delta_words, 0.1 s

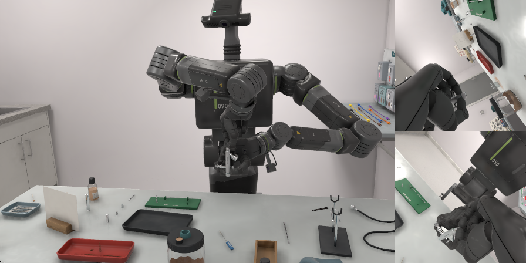R 75 284 942, -3 100 6, -13 -7 99, 0, tips 18 37 106, 19 56 107, 6 43 74, -10 40 66, -21 39 60. L 65 350 930, -37 24 -90, 92 0 -38, 0, tips 18 -35 106, 19 -55 108, 7 -45 62, -10 -43 56, -22 -42 51. Base. Camera 502, -1 24 97, 100 4 0

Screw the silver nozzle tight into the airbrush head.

R right 0t500500500i499500500m500500499r500500499l500500500 L right 0t501480488i505520485m500500499r500500500l501500499
